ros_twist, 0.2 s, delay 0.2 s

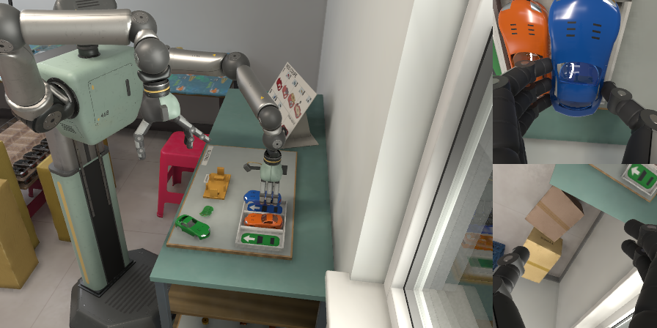R 515 -216 458, 6 -1 -100, 62 78 3, 104, tips 0 -62 145, 23 60 147, 0 60 147, -23 103 129. L 638 168 92, -1 -3 -100, -36 93 -2, 52, tips 0 38 144, 23 -31 146, 0 -32 146, -23 -32 146. Base. Camera 1099 -900 995, -39 74 -55, 88 47 2

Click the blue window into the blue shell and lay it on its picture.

right_twist: {linear: {x: 0.001, y: -0.002, z: -0.001}, angular: {x: 0.00, y: 0.00, z: 0.00}}
right_gripper: {position: 0.104}
right_thumb: {thumb_x: 0.000, thumb_y: 0.000, thumb_z: 0.000}
right_index: {index_x: 0.000, index_y: 0.000, index_z: 0.000}
right_middle: {middle_x: 0.000, middle_y: 0.000, middle_z: 0.000}
right_ring: {ring_x: 0.000, ring_y: 0.000, ring_z: 0.000}
left_twist: {linear: {x: 0.002, y: 0.005, z: -0.066}, angular: {x: 0.01, y: -0.02, z: 0.00}}
left_gripper: {position: 0.037}
left_thumb: {thumb_x: 0.000, thumb_y: 0.000, thumb_z: 0.000}
left_index: {index_x: 0.000, index_y: 0.000, index_z: 0.000}
left_middle: {middle_x: 0.000, middle_y: 0.000, middle_z: 0.000}
left_ring: {ring_x: 0.000, ring_y: 0.000, ring_z: 0.000}
cmd_vel: {linear: {x: 0.000, y: 0.000}, angular: {z: 0.00}}
